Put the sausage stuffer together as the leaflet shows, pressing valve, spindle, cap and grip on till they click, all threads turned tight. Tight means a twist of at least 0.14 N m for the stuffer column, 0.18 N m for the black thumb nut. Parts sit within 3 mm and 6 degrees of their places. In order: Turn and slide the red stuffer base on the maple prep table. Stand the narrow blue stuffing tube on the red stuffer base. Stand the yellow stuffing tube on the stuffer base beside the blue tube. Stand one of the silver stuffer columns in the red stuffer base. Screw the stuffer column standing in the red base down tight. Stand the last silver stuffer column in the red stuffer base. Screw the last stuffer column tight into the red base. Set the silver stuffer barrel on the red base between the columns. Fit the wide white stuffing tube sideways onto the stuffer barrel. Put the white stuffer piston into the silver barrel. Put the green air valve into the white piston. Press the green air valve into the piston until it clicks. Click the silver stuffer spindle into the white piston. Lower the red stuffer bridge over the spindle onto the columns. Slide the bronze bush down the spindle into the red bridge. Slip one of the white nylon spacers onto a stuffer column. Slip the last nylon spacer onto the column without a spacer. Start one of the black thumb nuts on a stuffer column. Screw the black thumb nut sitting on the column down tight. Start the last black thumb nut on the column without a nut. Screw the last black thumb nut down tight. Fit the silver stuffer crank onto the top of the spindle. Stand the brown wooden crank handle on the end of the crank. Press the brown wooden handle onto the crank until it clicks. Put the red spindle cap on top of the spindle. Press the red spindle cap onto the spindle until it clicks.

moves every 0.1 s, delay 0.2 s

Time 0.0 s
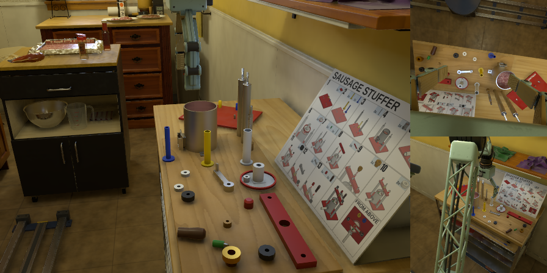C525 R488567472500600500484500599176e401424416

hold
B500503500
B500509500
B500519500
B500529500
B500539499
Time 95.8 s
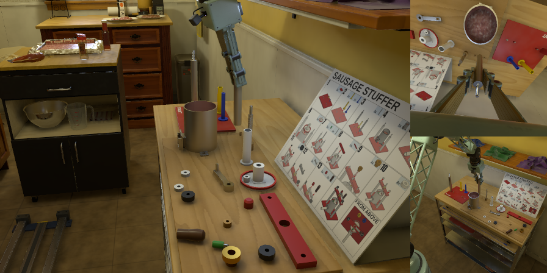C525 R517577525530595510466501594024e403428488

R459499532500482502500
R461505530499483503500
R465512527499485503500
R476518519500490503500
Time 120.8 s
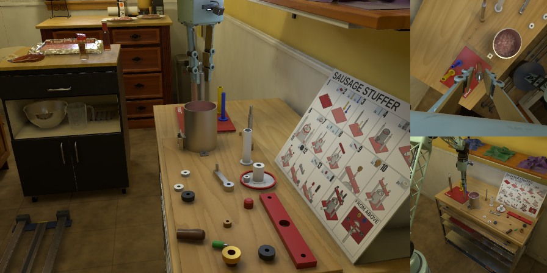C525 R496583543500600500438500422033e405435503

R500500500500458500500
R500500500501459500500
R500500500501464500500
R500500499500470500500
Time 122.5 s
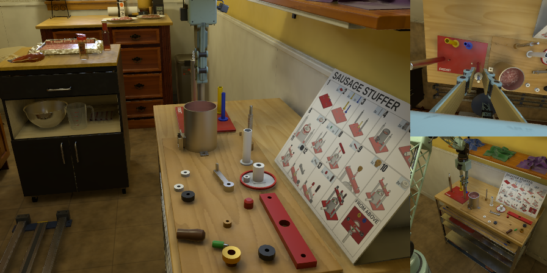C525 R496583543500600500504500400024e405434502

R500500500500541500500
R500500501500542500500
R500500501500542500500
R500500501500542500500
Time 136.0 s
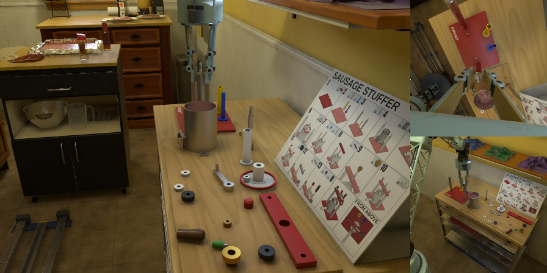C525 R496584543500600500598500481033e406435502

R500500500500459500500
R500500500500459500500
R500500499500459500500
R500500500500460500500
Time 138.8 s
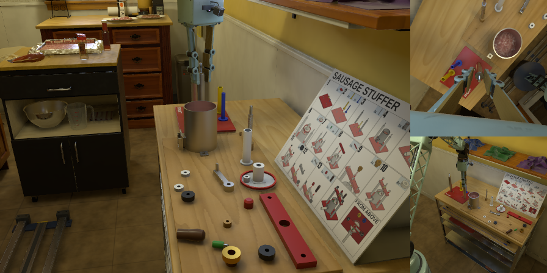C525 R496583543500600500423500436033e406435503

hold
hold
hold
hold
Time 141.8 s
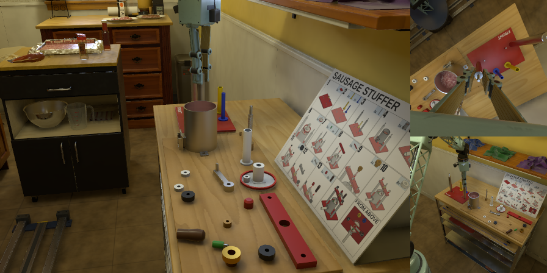C525 R496584543500600500564500577024e406435503

R500500501500541500500
R501500501501541500500
R501500501501541499500
R501500500500541499500
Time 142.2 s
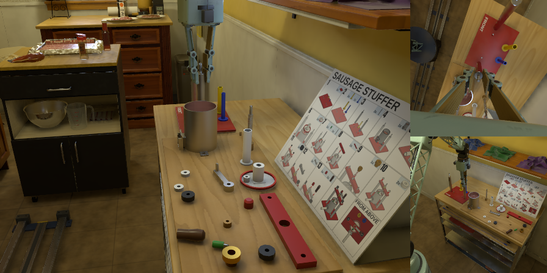C525 R496584543499600499596501528025e406435503

R501500500500541499500
R501500501500541500500
R501500501500540500500
R501500500500536500500
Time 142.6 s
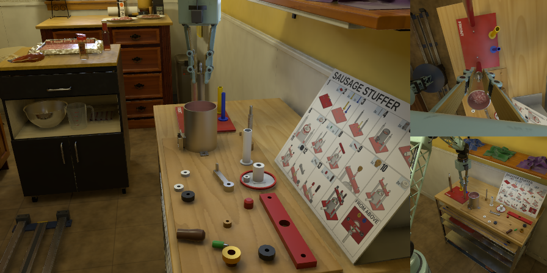C525 R496584543500600500595500470024e406435503

R500500500500530499500
R500500500500518499500
hold
hold
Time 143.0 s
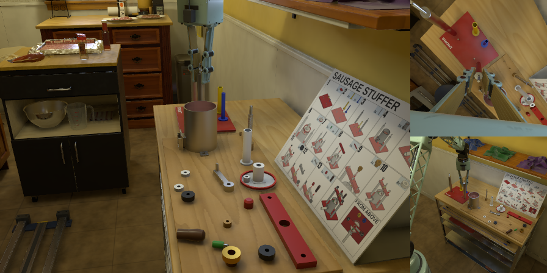C525 R496583543500600500575500434024e405435503

hold
R500500500500501500510
R500500500500501500509
hold
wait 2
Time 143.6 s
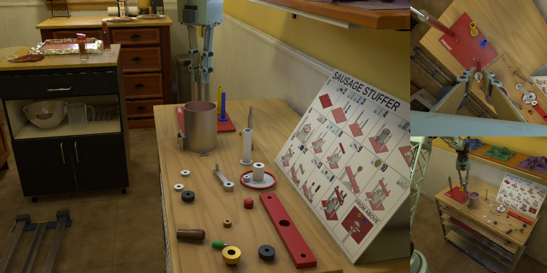C525 R496584543500600500575500434032e405435503

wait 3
R500500500500500500503
hold
R500496500
R500488500
R500477499
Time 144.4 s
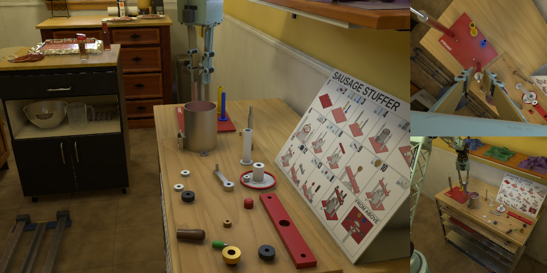C525 R496583543500600500575500433036e405434503

R500466499
R500460500
R500460500
R500471493500500501540
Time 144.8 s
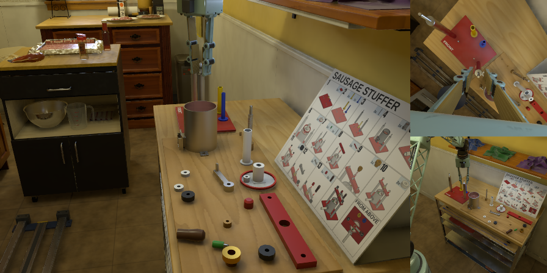C525 R496572543501600500575499433036e400430500

R501487481500499501540
R501504468500498501540
R500518459500497501540
R501528456500496500540
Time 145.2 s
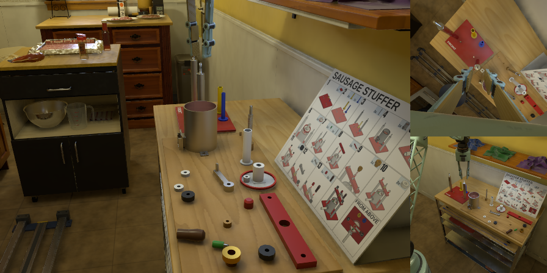C525 R496562538500600500575500434042e398426495

R501531455500496500540
R500533458499496500540
R500535463499496500530
R500533473
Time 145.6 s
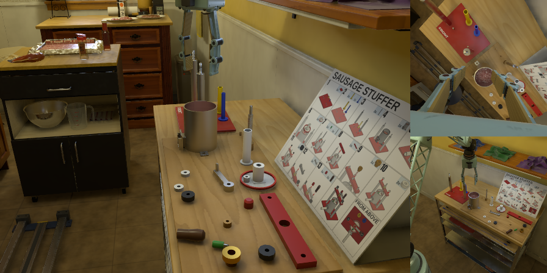C525 R496576517500600501579501439106e401427487

R500525485
R499515495
R499509499
R500505500499499499500
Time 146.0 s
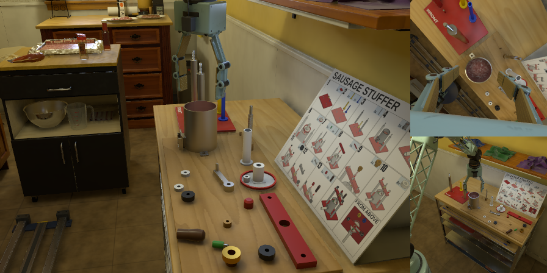C525 R495586510499600501581501441122e406430484

hold
hold
hold
R500509500
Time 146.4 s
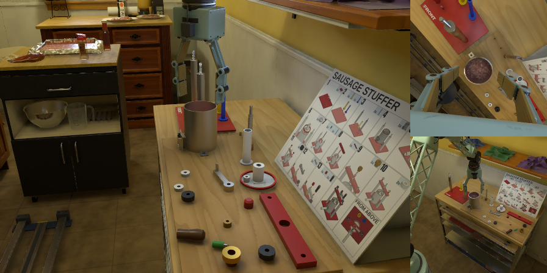C525 R495588510500600500581500441122e406430485

R500518500
R500529500500501501500
R500532500
R500528500
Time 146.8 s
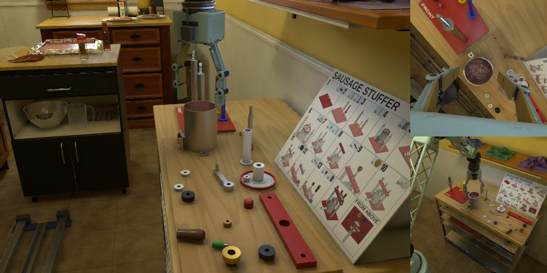C525 R495595510500600500581500441122e410433486

R500517500
R499506500500500499500
hold
hold
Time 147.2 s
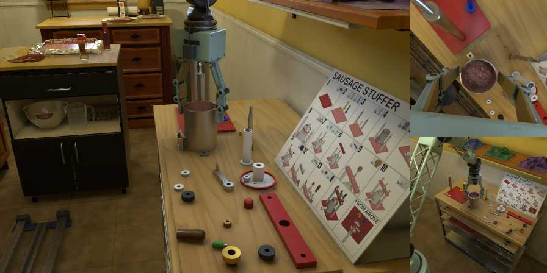C525 R495603510499600500581500441122e414437487

R500499500500500500460
R500500500500500500460
R500500500500500500460
R500500500500500500460
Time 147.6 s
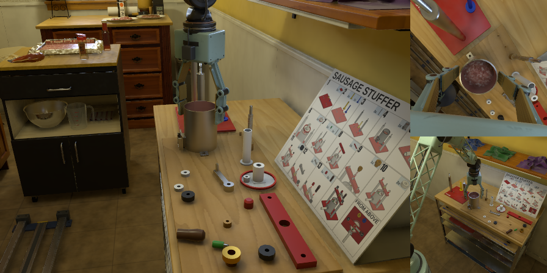C525 R495603510500600500581500441116e414437487

R501500500500500500460
R500500500500500500490
R500499500500500500490
R500493500500500500490
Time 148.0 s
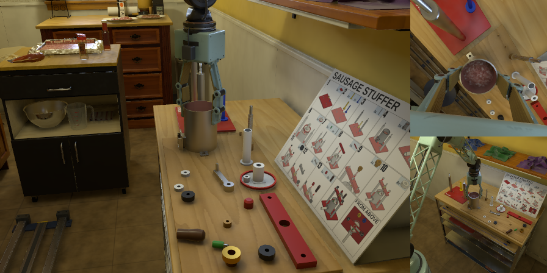C525 R495603510500600500581500441099e413437487

R499484502
R493473511
R485467521
R476467532
R471473539
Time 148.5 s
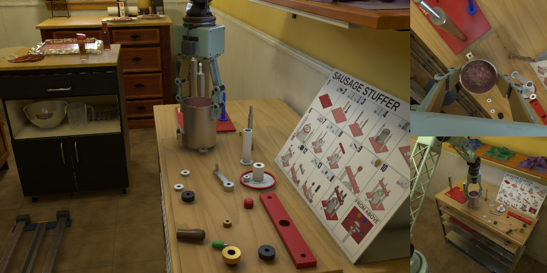C525 R494597512499600500580501441099e408432488

R469482542
R468489543
R468490544501501501500
R469491545
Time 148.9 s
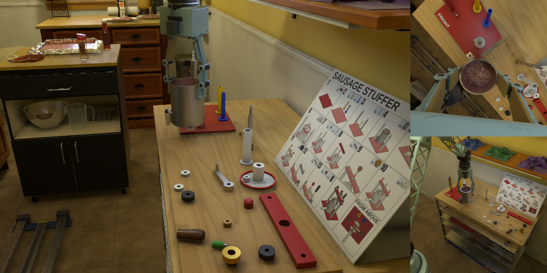C525 R482588529501600499580499441099e397426497

R472492546
R478491547
R490491546
R505493542
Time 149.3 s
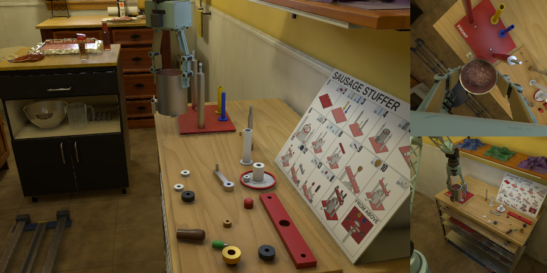C525 R469586549500600499580499440099e390425507

R526496532
R541498521502501500500
R550504512
R548512508
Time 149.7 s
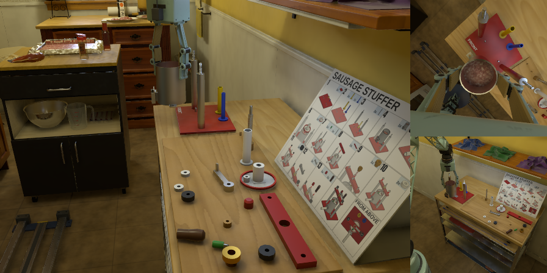C525 R477584565498600498580500440099e396432515

R535519505
R520521502
R508515500
R503508500
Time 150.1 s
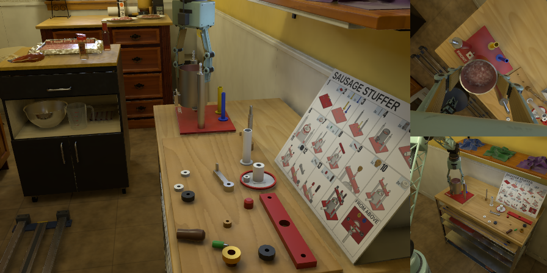C525 R492593568499600499579501439099e408443518

R500503499
R500501499
hold
R500497500
